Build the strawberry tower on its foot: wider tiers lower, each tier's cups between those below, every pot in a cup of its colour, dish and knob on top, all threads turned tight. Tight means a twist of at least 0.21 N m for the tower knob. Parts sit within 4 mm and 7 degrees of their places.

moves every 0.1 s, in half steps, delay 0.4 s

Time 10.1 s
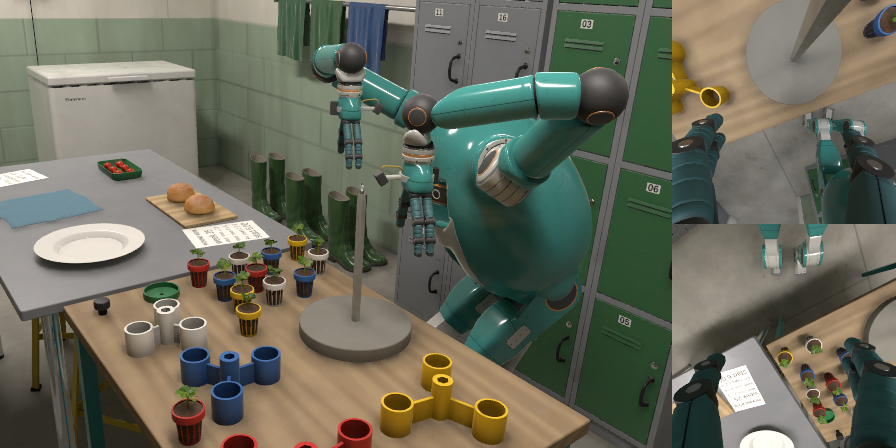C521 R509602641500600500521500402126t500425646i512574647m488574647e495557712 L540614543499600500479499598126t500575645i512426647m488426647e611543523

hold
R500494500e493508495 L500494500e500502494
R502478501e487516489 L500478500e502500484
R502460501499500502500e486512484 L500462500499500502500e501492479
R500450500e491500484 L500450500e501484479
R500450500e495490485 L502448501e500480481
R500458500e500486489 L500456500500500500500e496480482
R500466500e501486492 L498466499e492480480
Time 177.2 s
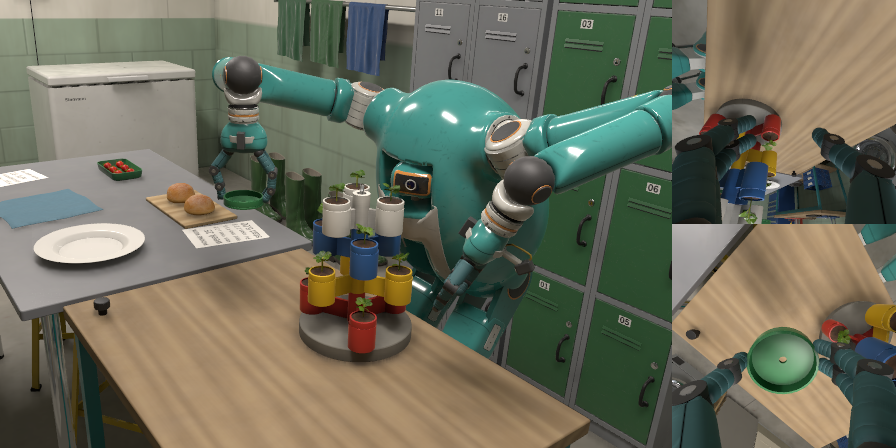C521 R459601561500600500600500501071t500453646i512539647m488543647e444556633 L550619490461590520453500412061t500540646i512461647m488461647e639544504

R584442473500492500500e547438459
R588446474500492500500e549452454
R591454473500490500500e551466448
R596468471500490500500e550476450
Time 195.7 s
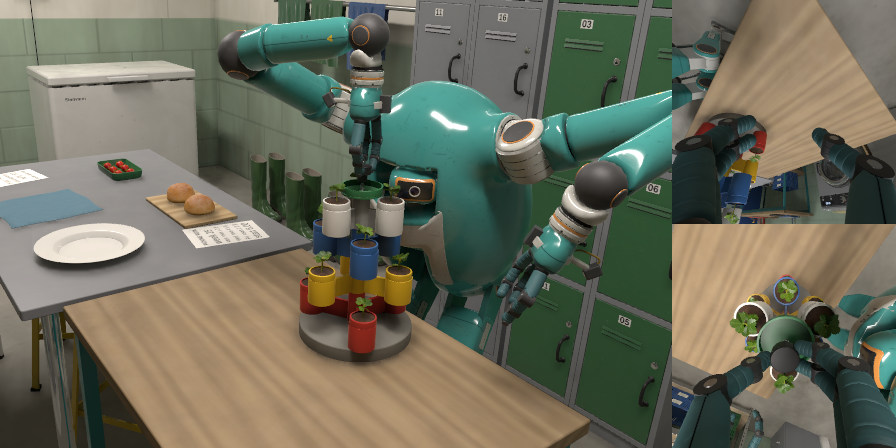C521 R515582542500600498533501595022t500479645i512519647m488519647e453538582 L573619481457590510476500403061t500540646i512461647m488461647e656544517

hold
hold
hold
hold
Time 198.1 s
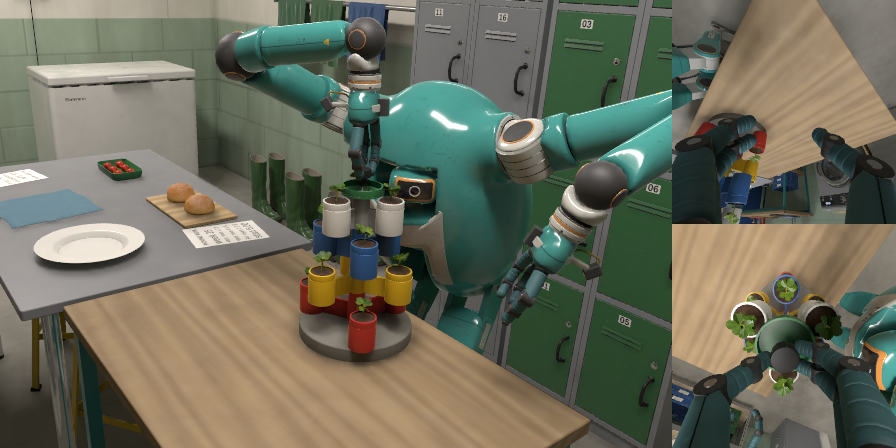C521 R515583542503600497533502595022t500479645i512519647m488518647e452538583 L573619481457590510476500403061t500540646i512461647m488461647e656544517

hold
hold
hold
R498502499500542500500
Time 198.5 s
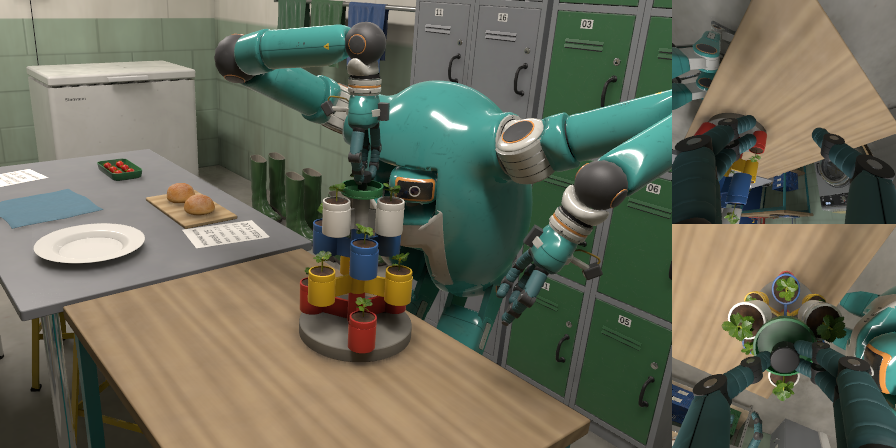C521 R515585542503600497533502595022t500479645i512519646m488518647e451539583 L573619481457590510476500403061t500540646i512461647m488461647e656544517

R498502499500586500500e508470513
R500502500499602502500
R500502500499604502500
R498500499500604500500e512466515
R498500499500604500500
R500502500500604500500
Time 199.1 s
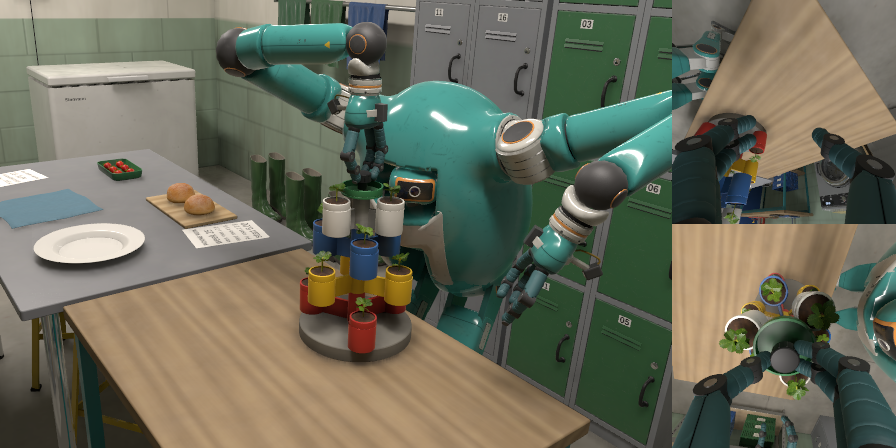C521 R515585542501600497567501574022t500479645i512519646m488518647e452536584 L573619481457590510476500403061t500540646i512461647m488461647e656544517

R500502500500602500500e517468512
R500500500500602500500
R500500500499602502500e521466512
R500502500501602503500
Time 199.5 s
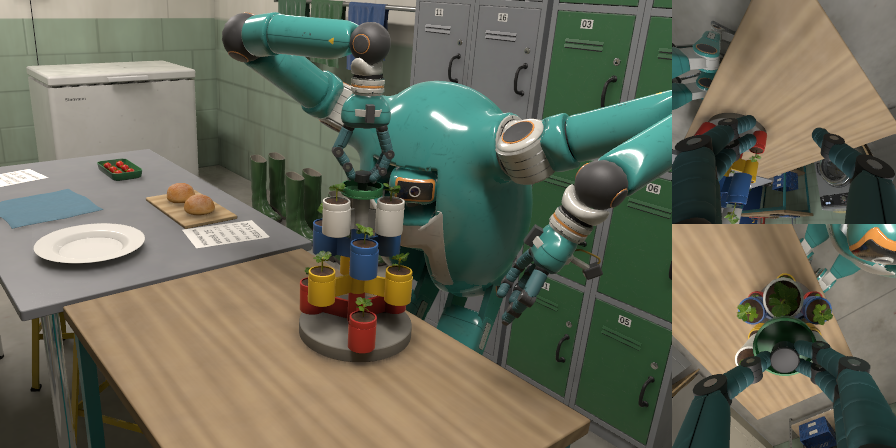C521 R514585542499600497600502505022t500479645i512519646m488518647e455529587 L573619481457590510476500403061t500540646i512461647m488461647e656544517

R500502500500604500500e523468513
R500500500500604500500e514480509
R500500500500602500500
R500502500500602500500e501502496
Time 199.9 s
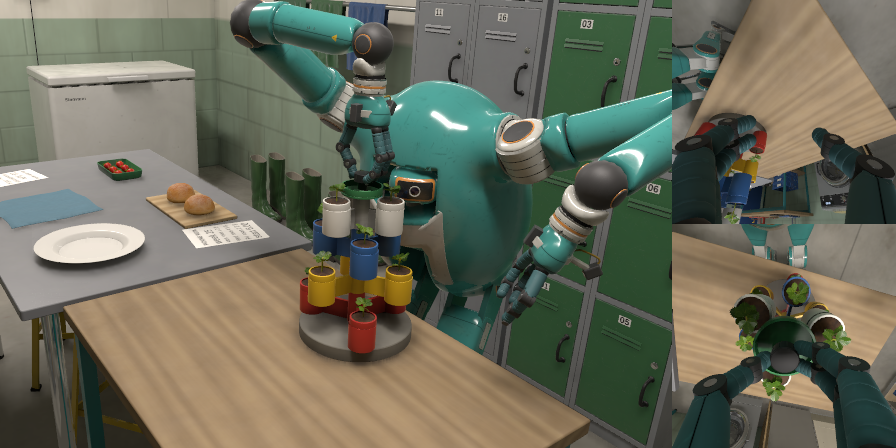C521 R514585543497600499575502434022t500479645i512519646m488518647e458523590 L573619481457590510476500403061t500540646i512461647m488461647e656544517

R500500500500602500500e497506497
R500500500500602500500e499506496
R500500500502604501500e499504497
R500500500502604501500e499500502
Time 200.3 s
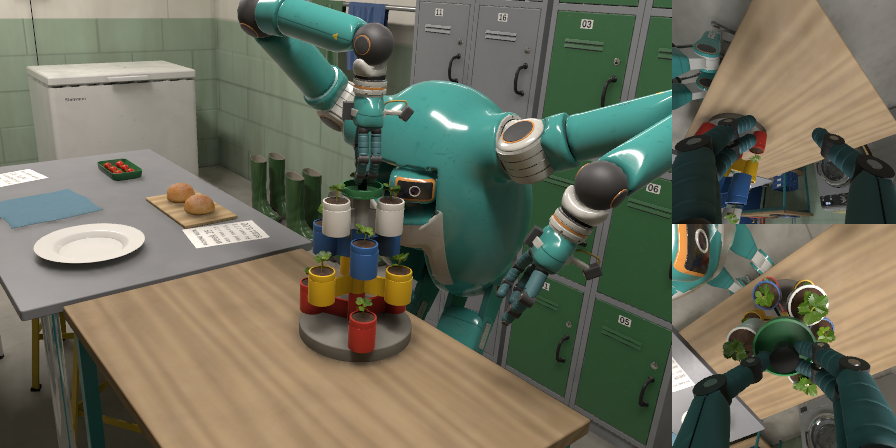C521 R514585543497600501507502400022t500479645i512518646m488518647e462518592 L573619481457590510476500403061t500540646i512461647m488461647e656544517

R500500500500602500500e496504501
R500500500500602500500e495502502
R500500500500602500500e495500502
R501500498500604500500
